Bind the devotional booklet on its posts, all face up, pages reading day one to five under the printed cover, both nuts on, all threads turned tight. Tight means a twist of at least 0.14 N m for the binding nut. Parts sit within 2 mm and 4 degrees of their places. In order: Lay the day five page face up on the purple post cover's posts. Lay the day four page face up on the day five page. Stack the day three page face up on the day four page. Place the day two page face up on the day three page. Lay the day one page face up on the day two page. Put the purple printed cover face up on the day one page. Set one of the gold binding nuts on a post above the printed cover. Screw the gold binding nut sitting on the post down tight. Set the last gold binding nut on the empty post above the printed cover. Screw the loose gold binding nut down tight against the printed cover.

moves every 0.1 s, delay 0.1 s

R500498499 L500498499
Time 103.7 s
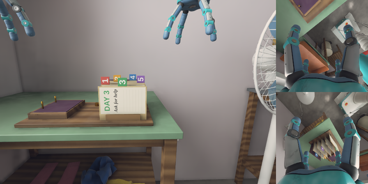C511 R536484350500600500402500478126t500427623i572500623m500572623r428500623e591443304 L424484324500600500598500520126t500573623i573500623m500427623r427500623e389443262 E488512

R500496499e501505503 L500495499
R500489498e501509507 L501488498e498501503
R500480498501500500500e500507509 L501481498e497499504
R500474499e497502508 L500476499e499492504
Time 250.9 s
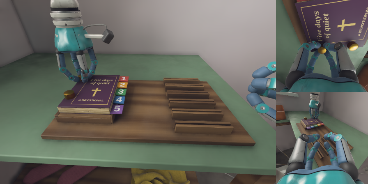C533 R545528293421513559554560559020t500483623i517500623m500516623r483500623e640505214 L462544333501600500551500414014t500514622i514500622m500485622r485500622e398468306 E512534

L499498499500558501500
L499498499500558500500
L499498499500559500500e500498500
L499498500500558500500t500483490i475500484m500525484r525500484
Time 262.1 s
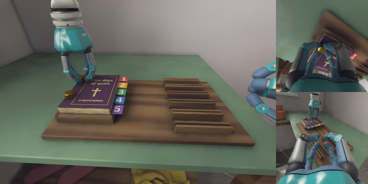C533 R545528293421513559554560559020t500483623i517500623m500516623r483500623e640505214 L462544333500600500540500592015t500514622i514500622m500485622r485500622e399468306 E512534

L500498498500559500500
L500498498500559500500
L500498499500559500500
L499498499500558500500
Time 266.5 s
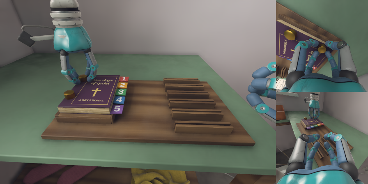C533 R545528293421513559554560559020t500483623i517500623m500516623r483500623e640505214 L462544333500600500402500522027t500520623i521500623m500479623r479500623e399467306 E512534

L500499499500479500500t500495500i495500500m500505500r505500500
L500499499500493500500t500495500m500505500r505500500
Lt500495500i495500500m500505500r503500500
Lt500501500i495500500m500500499r499500500
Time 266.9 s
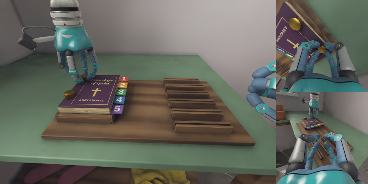C533 R545528293421513559554560559020t500483623i517500623m500516623r483500623e640505214 L462544333500600500400500495019t500516623i517500623m500483623r483500623e399467306 E512534

L500499499500503500500t500493497i492500496m500509496r510500496
L500499500500515500500t500484491i480500487m500522487r523500487
L500499500500529500500t500481489i477500484m500525484r527500483
L500499500500543500500m500524485r525500484
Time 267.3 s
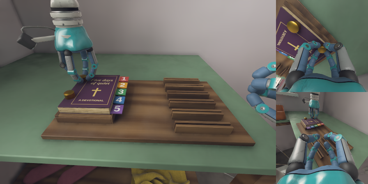C533 R545528293421513559554560559020t500483623i517500623m500516623r483500623e640505214 L462544333500600500401500511016t500514623i514500623m500485623r485500623e399468306 E512534

L500498499500553500500t500483490i478500486r524500485e500498500
L500498499500558500500
L500498499500559500500
L500498499500559500500
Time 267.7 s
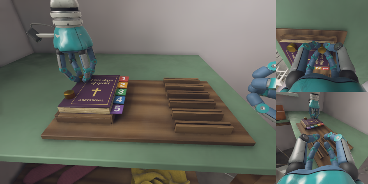C533 R545528293421513559554560559020t500483623i517500623m500516623r483500623e640505214 L462544333500600500437500578015t500514623i514500622m500485622r485500623e399467306 E512534

L500498499500559500500
L500498499500558500500e500499500
L500498499500558500500
L500498498500559500500t500481488i475500483m500526483r527500482
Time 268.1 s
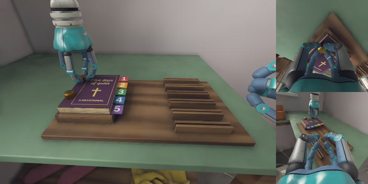C533 R545528293421513559554560559020t500483623i517500623m500516623r483500623e640505214 L462544333500600500519500598015t500514623i514500622m500485622r485500623e399468306 E512534

L500498498500559500500
L500498498500559501500t500479486i472500480m500529480r529500479e500499500
L500498498500559501500t500477485i470500477m500532477r532500477
L500498498500559501500
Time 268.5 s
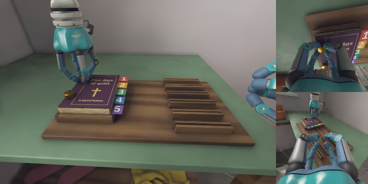C533 R545528293421513559554560559020t500483623i517500623m500516623r483500623e640505214 L462544333500600501588500547015t500513622i514500622m500485622r485500622e399468306 E512534

L499498499500559500500t500478485
L499498499499559500500e500498500
L499498499500558501500
L499498499500559501500
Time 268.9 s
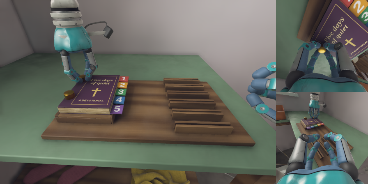C533 R545528293421513559554560559020t500483623i517500623m500516623r483500623e640505214 L462544333500600500593500463015t500514622i514500622m500485622r485500623e399468306 E512534

L499498499500557500500
L499498499500543500500
L499498500500528500500
L500498500500521500500
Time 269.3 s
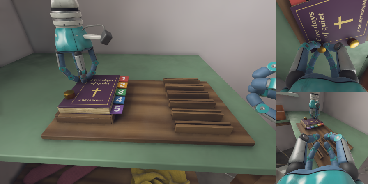C533 R545528293421513559554560559020t500483623i517500623m500516623r483500623e640505214 L462544333500600500550500414014t500513622i514500622m500485622r486500622e398468306 E512534

L500498499500496500500
hold
hold
hold
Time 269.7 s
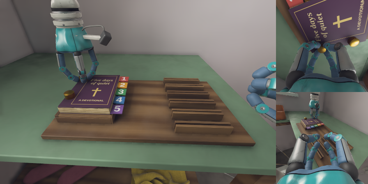C533 R545528293421513559554560559020t500483623i517500623m500516623r483500623e640505214 L462544333500600500546500411015t500513622i514500622m500485623r486500622e399469306 E512534

hold
L500498499500506500500
L500498499500511500500
L500498499500511500500
L500498499500509500500
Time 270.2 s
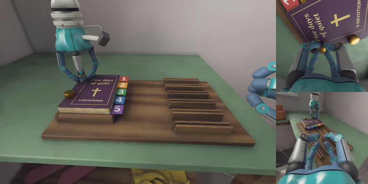C533 R545528293421513559554560559020t500483623i517500623m500516623r483500623e640505214 L462544333500600500537500407014t500513622i514500622m500485622r486500622e399469306 E512534

L500498499500506500500
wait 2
Lt500483490i475500484m500525484r524500484
Lt500494497i491500496m500509496r509500496
Lt500501500i501500500m500499500r499500500
Lt500502500i502500500m500498500r498500500
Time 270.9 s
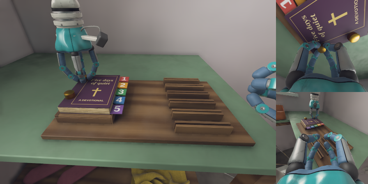C533 R545528293421513559554560559020t500483623i517500623m500516623r483500623e640505214 L462544333500600500531500405015t500514623i515500623m500485623r486500623e399469306 E512534

Lt500503500i502500500m500497500r497500500
Lt500504500i503500500m500497500r497500500
Lt500508500i509500500m500492500r492500500
Lt500507500i507500500m500494500
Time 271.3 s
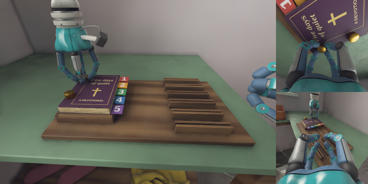C533 R545528293421513559554560559020t500483623i517500623m500516623r483500623e640505214 L462544333500600500530500405023t500517623i518500623m500481623r482500623e399469306 E512534

Lt500505500
Lr497500500
Lm500499500
L499498499
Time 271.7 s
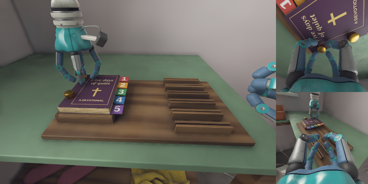C533 R545528293421513559554560559020t500483623i517500623m500516623r483500623e640505214 L462544333500600500530500405035t500524623i525500623m500475623r475500623e399469306 E512534

L499497499
L500494500
L500491500
L500487499
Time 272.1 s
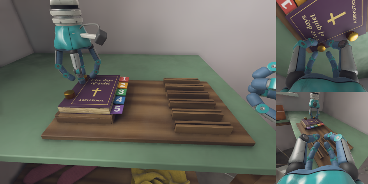C533 R545528293421513559554560559020t500483623i517500623m500516623r483500623e640505214 L462543333500600500530500405036t500525623i525500623m500475623r475500623e398468306 E512534

L499482498
L495476495
L490472490
L483470484
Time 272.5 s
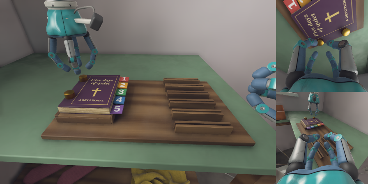C533 R545528293421513559554560559020t500483623i517500623m500516623r483500623e640505214 L461534331500600500530500405036t500525623i525500623m500475623r475500623e396464304 E512534

L478468479
L475468476
L475469476e474480476
L478473479e478481477
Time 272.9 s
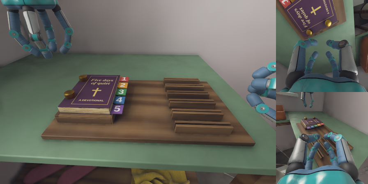C533 R545528293421513559554560559020t500483623i517500623m500516623r483500623e640505214 L452523323500600501530501405036t500525623i525500623m500475623r475500623e386457297 E512534

L482478482e483488481
L490487490
hold
L500499500
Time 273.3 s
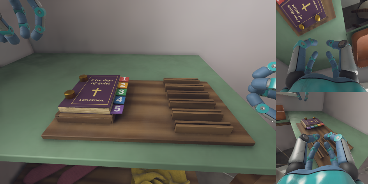C533 R545528293421513559554560559020t500483623i517500623m500516623r483500623e641505214 L445514316500600501530501405036t500525623i525500623m500475623r475500623e379451289 E512534

hold
hold
hold
hold
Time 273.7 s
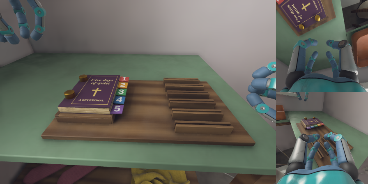C533 R545528293421513559554560559020t500483623i517500623m500516623r483500623e640505214 L445514316500600500530500405036t500525623i525500623m500475623r475500623e379451289 E512534

hold
hold
hold
hold
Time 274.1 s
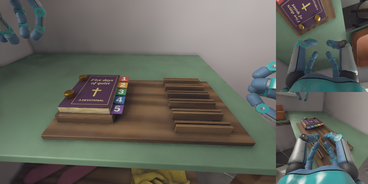C533 R545528293421513559554560559020t500483623i517500623m500516623r483500623e640505214 L445514316500600500530500405036t500525623i525500623m500475623r475500623e379451289 E512534

done
